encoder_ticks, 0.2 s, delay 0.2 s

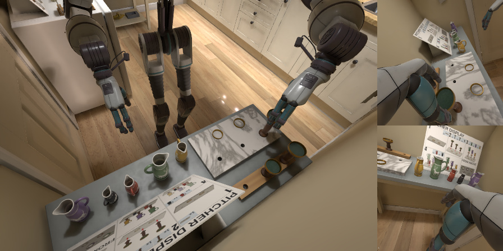R joints -36 17 16 139 22 -56 22, 300 -319 26, 10 20 -97, 97 -25 5, 119, tips 21 -14 152, 30 130 154, 6 130 155. L joints 57 53 -59 108 79 -59 -20, 608 156 163, 0 0 -100, -42 91 0, 83, tips 21 -5 153, 30 -109 155, 6 -108 154. Torso joints 568. Base. Camera 810 -337 640, -49 30 -82, 44 89 7
1636,2245,2230,3630,2297,1408,2301,119,21,-14,152,30,130,154,6,130,155,2693,2647,1372,3272,2944,1379,1819,83,21,-5,153,30,-109,155,6,-108,154,568,0,0,2048

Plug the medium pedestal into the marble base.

1635,2245,2230,3630,2297,1408,2300,119,21,-14,152,30,130,154,6,130,155,2750,2579,1373,3140,2987,1341,1750,93,21,-1,153,30,-115,155,6,-114,154,568,0,0,2048
